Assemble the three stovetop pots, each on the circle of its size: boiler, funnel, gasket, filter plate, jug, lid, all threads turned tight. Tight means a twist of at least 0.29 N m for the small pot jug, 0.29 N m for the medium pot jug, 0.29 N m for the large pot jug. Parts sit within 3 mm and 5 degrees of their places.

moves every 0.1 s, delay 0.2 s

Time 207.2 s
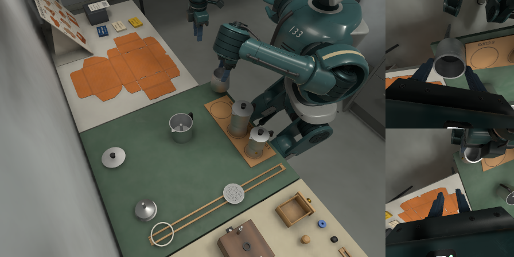C555 R503667475500600500536500407029e528629541 L531700458480598497512499401076e530611392

B500500573
B500500567
B500500559
B500500549
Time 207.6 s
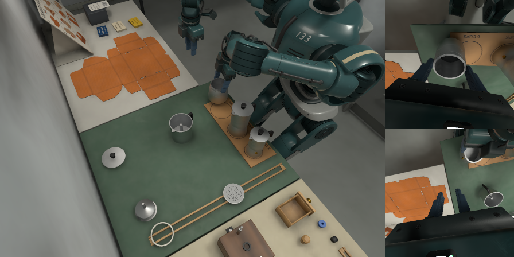C555 R497667451500600500556500417029e507629521 L528700441481598493533499406076e541611376

B500500538
B500500523
hold
hold
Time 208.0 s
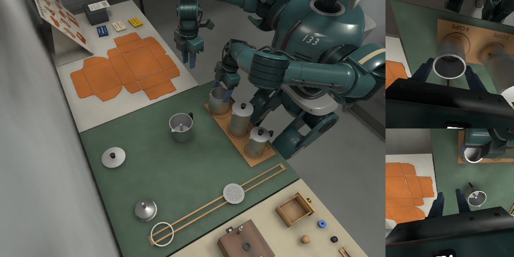C555 R496667437500600500566500425029e499629511 L529700430482598490545499411076e548611370

hold
hold
L501500500
L504502500
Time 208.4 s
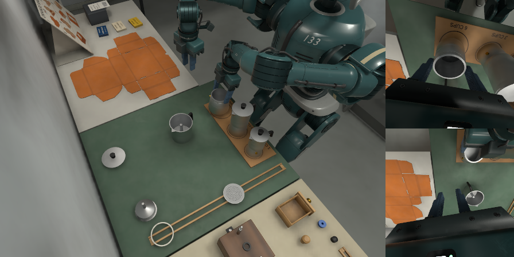C555 R496667436500600500567500426029e498629509 L529700429482598490546499411076e549611369

L507504499
L507505499
L505505499
L503504499
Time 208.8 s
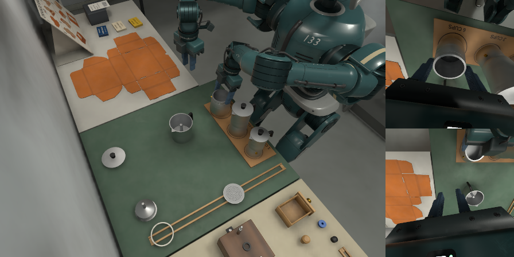C555 R496667436500600500567500426029e498629509 L531702429482598490546499411076e549612369

L502504500
L501505500
L500505500
L500503500
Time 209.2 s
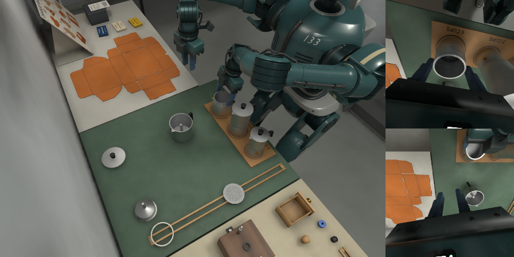C555 R496667436500600500567500426029e498629509 L532704429482598490546499411076e548613369

hold
hold
L500502500500500499511
hold
L500501500500500500500
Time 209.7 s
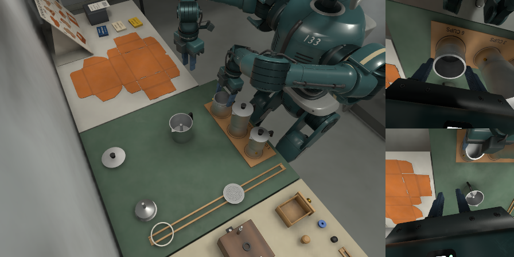C555 R496667435500600500567500426029e498629509 L532704429482598490546499411076e548614369

hold
R495498510 L500495500
R486495527 L500486500
R482496536 L499478499
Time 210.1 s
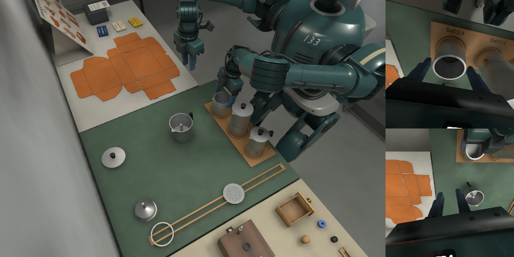C555 R496667436500600500567500426029e498629510 L532705429483598490546499411087e548613369

R483502533 L498475497
R488505522 L489475486499500501460
R495503510 L475476470498500503460e511483476
L464483457498500505460e513486470
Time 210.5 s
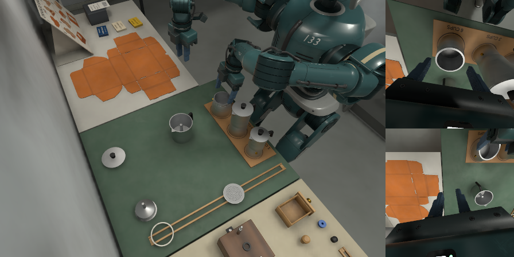C555 R489666450500600500567500426029e504630522 L531695428482598490546499411087e551608365

L460493450498499506460e512494469
R500500500 L459500448497499506462e510501472
L459502448496500506500e510504474
L459502447497500506500e509506477
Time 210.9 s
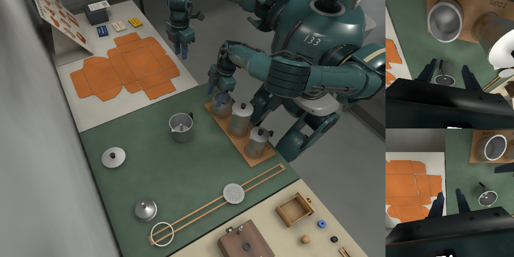C555 R489667451500600500567500426029e504630522 L516689409475596487547500412052e556605352

L459502446497500506500e509506478
L460502447497500506500e508507481
L461502447497499506500e507509484
L462502446497499506500e506510486
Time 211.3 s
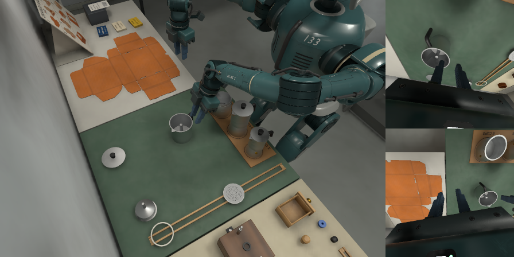C555 R489667451500600500567500426029e504630523 L498690385467593482547500412028e560608342

L462501445496500506500e504512488
L464501444496500506500e503512490
L466502443497500506500
L467502442497500507500
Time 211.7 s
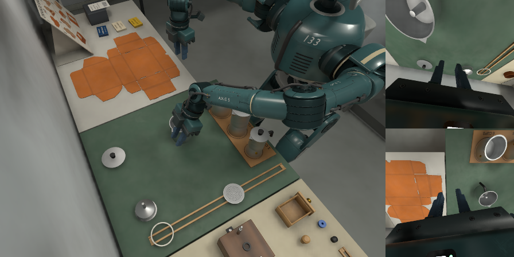C555 R489667451500600500567500426029e504630522 L483691365461589478547499412028e561611338

L470502441497499507500
L472504441497499506500e500519497
L473506441497500506500
L479512453497500505500
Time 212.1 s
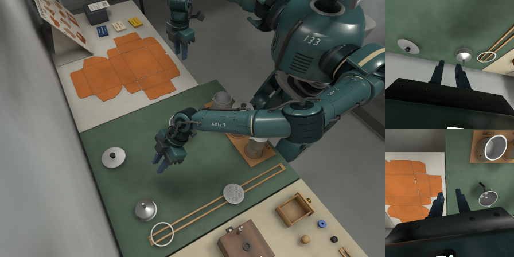C555 R489667451500600500567500426029e504630522 L468692336452584474548500412028e562621334

L487520470498500504500
L492519487499500503500
hold
L499501501
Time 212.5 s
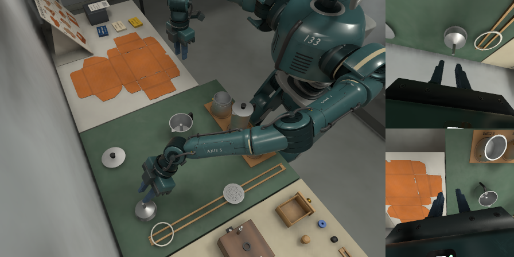C555 R489667451500600500567500426029e504630523 L460699318448580471548499412028e560632335

hold
hold
hold
hold
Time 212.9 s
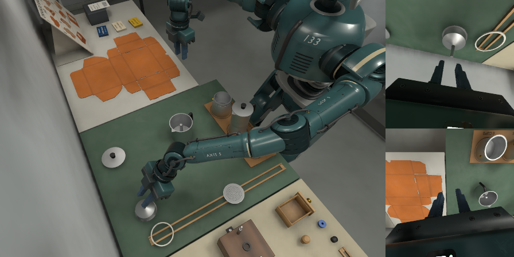C555 R489667451500600500567500426029e504630523 L460700318447579471548500412028e560632336

L499500501
hold
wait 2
L501512499
L501523498
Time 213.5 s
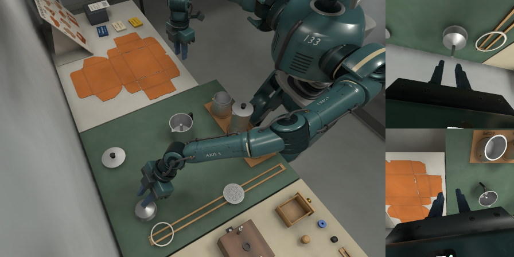C555 R489667451500600500567500426029e504630523 L459700318447579471548500412028e560632336

L501524499
L500517499
L500509500
hold
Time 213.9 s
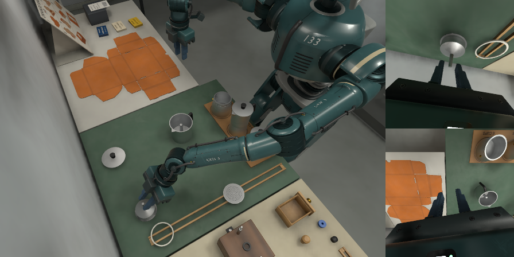C555 R489667451500600500567500426029e504630522 L460709317447580471548500412028e559638338

L500500500
L500500500500500500473
hold
hold
hold
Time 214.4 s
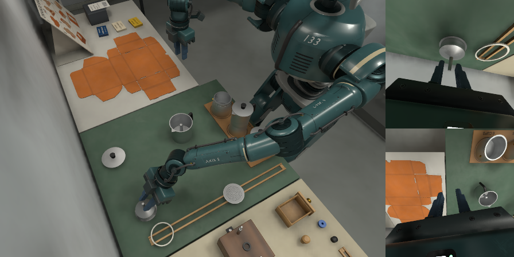C555 R489667451500600500567500426029e504630523 L460709317447579471548500412019e559639338

hold
hold
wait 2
R506501488492506495540 L506486506502499502500e506480488
R512503476484511490540 L514473513505498504500
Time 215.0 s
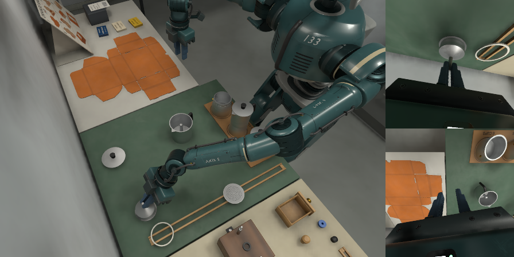C555 R489667451500600500567500426029e504630523 L460709317447579471548500412007e559639338

R515503472481513487540 L523472519511496508500
R515502472482513486540 L529479526516495512500
R515502470481513485537 L534480532520495515500
R517502467479514482500 L539479539525494516500e548495462
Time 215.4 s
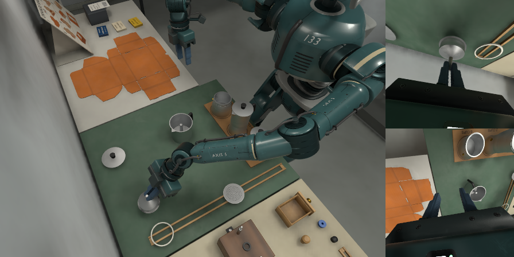C555 R493668441513597477553474419055e506633525 L467700324441577477551514415007e569625325

R518501465479515479500 L543478543528494516500e553509464
R517501465479514477500e506512507 L545478545529495516500e554523468
R517500465480513475500e504505505 L545478544530496515500e555530475
R517500466481511475500e503517500 L545478543531497513500e553532482
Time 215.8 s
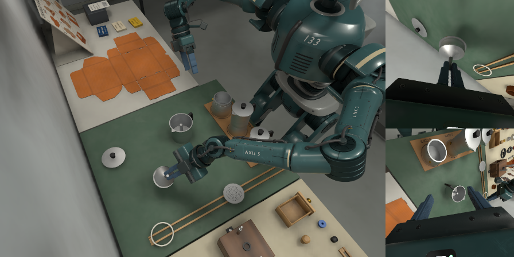C555 R501669427530579446523439424088e508638527 L484691341425566497550554433007e591629310

R517500467481510474500 L546479543531498512500e551534489
R517502467481508472500 L546478544532499511500e550534494
R516501468481507472500 L547478543533501509500e548531499
R515502470482505472500 L547478542532503508500e546528503
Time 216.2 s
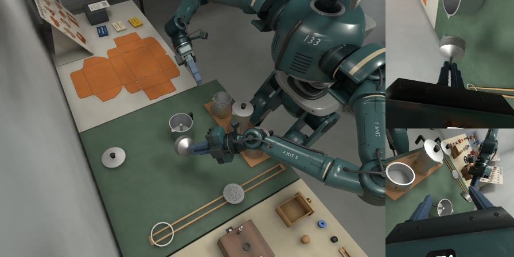C555 R508669412544545422483419444088e509648526 L504682359414547519539586467007e613642305

R513504474485503475500 L543481538529503506500
R510507479489502482500 L533485530523503504500e533526509
R507508486493501490500 L521490519515503503500e523520508
R503504494497500496500 L510495509
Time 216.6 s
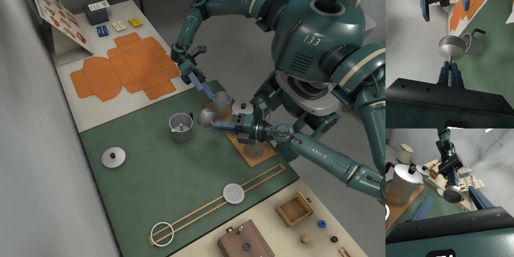C555 R514670400548507413448422465088e511663519 L523674376411525538530595507007e630654307

L503498503502500500500
L500500500
L499501499500500500500
hold
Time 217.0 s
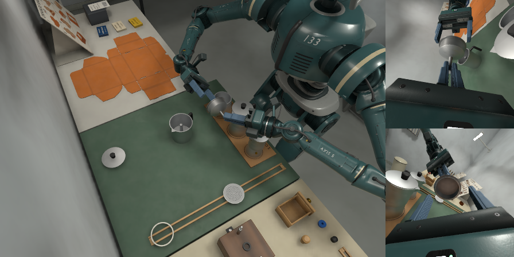C555 R516672397548500412443423469087e512666517 L527672380411520542528595515007e632656308

L500500500
R503501497500500500483
R510502490
R513503485
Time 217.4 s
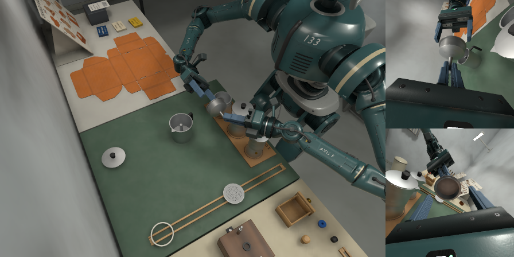C555 R516672397548500412444423469087e512666517 L526672380411520542528595515007e632656308

R510502486
R506500491
hold
hold
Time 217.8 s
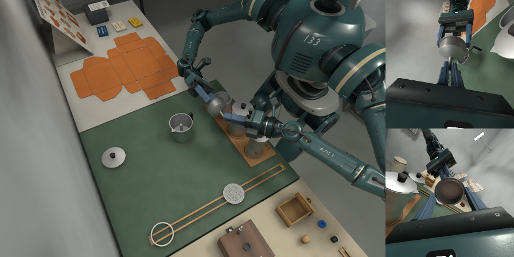C555 R520673392548500412444423469070e511668513 L526672379411520542528595515007e632656308

R502500499500500500489
hold
hold
hold
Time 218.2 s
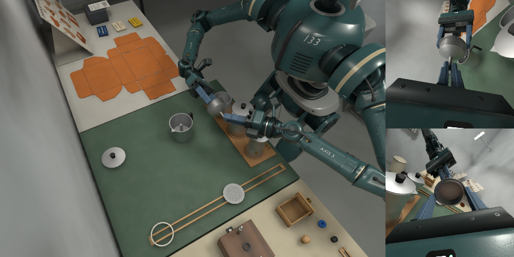C555 R520673392548500412444423469066e511668513 L527672379411520541528595515007e633656308

hold
R502500499500499500493
hold
R502500499500499500504
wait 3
L499500502500500500519
hold
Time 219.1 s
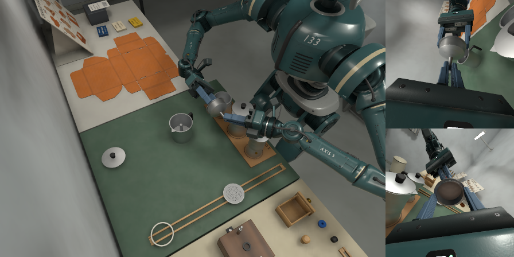C555 R520673392548500412444423469065e511668513 L527672379411520541528595515007e633656308

hold
R500500500
hold
hold
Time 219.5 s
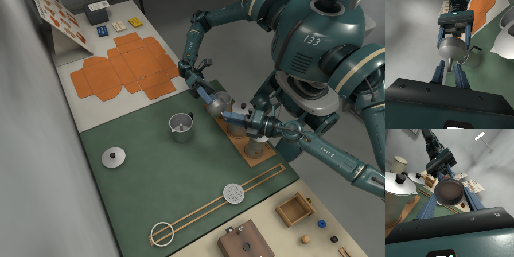C555 R521673391549500413444423469065e511668513 L526672380411520541528595515026e632656308

R498500504500500499492 L504500493
R493500512 L510501480499501499500e524486499
R492500517500500500500 L512502475495501497500e525477497
R494500516500500501500 L507503484489502494500e507474494
R497500513501500501500 L502503493485503492500e493477493
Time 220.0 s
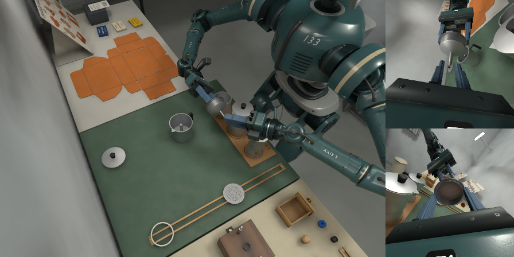C555 R519673395548500413443424469065e512667516 L529672374412522542530594513026e639651307

R499501512504500505500 L501505495483504489500e487481494
R502503512509499512500 L502507494480505486500e483483494
R504504512513499517500 L503507495478508484500e477486495
R505505514516498521500 L503508494476510482500e471487495
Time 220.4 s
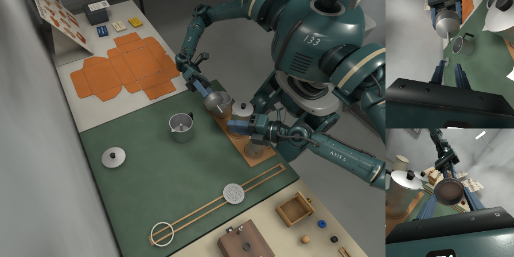C555 R518673401548507413448422465065e512661521 L530674370418543538543590490026e635642305

R507506516518496523500 L503508494476512481500
R508506516519495524500 L503507494477514481500
R508505516520494523500 L503507493478515480500
R509505517521492523500 L503507493479515479500
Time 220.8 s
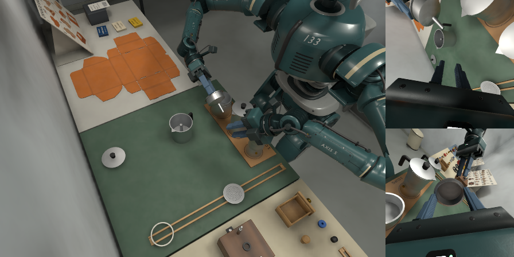C555 R520675407544542421476421444065e508647525 L532677368439574529559566454026e620637303

R509505517520491522500 L503506493481516478500
R508504517520491521500e486478479 L503506493483517478500
R508504517521490520500 L503505493485517478500
R508503518522489519500 L503505494487515480500
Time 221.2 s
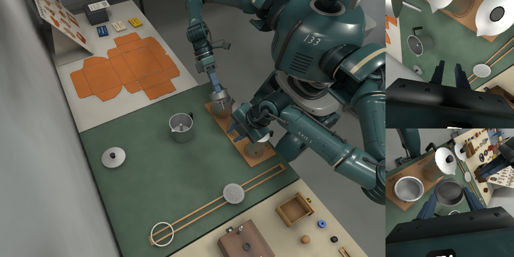C555 R524677414532576444509439422065e503637519 L533680365472595514559528425026e601632306

R509503518523489518500 L503504495490511485500e473487512
R508505517523488517500 L502503498495506492500e488492505
R508508516522488515500
R506516513517491510500
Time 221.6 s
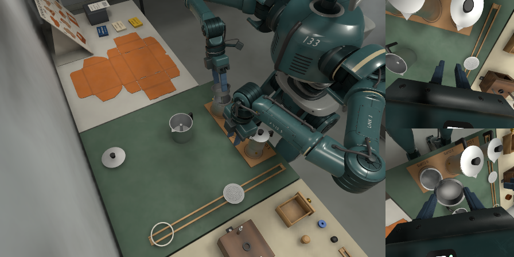C555 R528679422513596477536474410065e496628504 L534682362499600500546500411026e589628311

R504523509511495506500
R502527505505498503500
R501525501
R501515500
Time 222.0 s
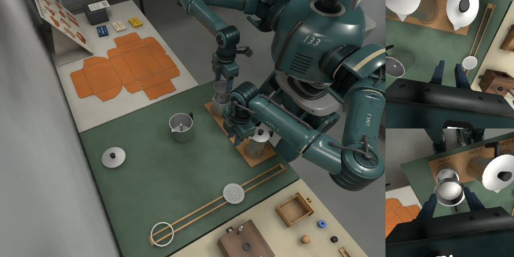C555 R530687427500600500548500412065e494629493 L534682363500600500546500411026e589628311

hold
hold
hold
hold
